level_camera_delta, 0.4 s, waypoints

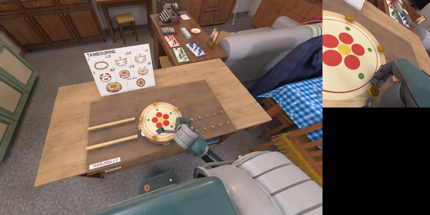R 95 645 262, 1 100 0, 15 -1 99, 27, tips 15 26 124, 24 67 125, 7 68 125, -10 43 56, -22 41 51. Base. Camera 723, 0 84 54, 100 0 0

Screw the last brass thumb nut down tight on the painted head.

R500498502499391500502t500499500i500501500m500501501r500497506l500498505 B500500500
